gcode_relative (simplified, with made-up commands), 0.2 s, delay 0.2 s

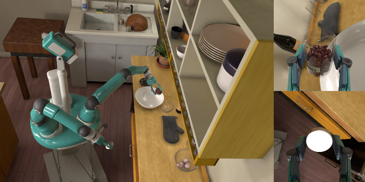R 456 163 186, 15 61 -78, 91 23 35, 54. L 101 756 150, 95 5 -30, -19 -67 -72, 53. Camera 1314 -213 1585, -61 39 -69, 45 89 10

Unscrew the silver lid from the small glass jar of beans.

T1 G91 G1 X0.0 Y0.0 Z0.0 A0.0 B0.0 C0.0 S45.2
T2 G91 G1 X-3.0 Y3.5 Z-0.3 A0.2 B0.1 C0.6 S44.2
